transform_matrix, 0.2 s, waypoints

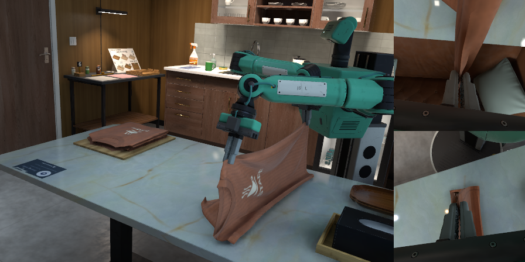R 253 142 1002, -23 -20 -95, -65 76 0, 4. L 705 544 1000, 28 25 -93, -65 76 0, 5. Base. Camera 990 1398 1338, -21 -94 -28, -98 20 6
right matrix: -0.724 -0.651 -0.228 0.253 -0.620 0.759 -0.200 0.142 0.303 -0.003 -0.953 1.002; gripper: 0.004
left matrix: -0.701 -0.655 0.284 0.705 -0.605 0.756 0.251 0.544 -0.379 0.004 -0.925 1.000; gripper: 0.005
base: 0.000 0.000 0.000

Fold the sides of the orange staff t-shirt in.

right matrix: -0.723 -0.651 -0.230 0.248 -0.620 0.759 -0.200 0.148 0.305 -0.002 -0.952 1.009; gripper: 0.006
left matrix: -0.701 -0.655 0.284 0.700 -0.604 0.756 0.252 0.549 -0.380 0.006 -0.925 1.007; gripper: 0.000
